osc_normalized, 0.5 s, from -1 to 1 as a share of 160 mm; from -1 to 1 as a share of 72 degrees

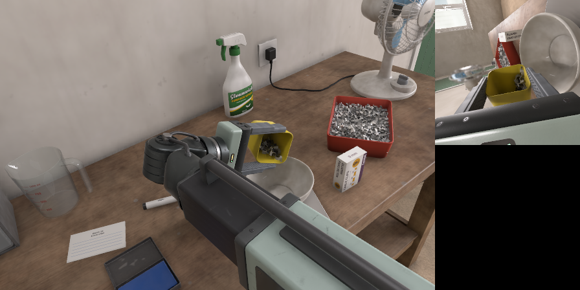R 370 -549 1034, -67 -64 -37, 23 29 -93, 74. Camera 340 -5 1462, 21 -77 -60, -98 -19 -11

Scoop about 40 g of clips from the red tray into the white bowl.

[-0.056, 0.096, -0.042, -0.273, -0.292, -0.167, -0.01]
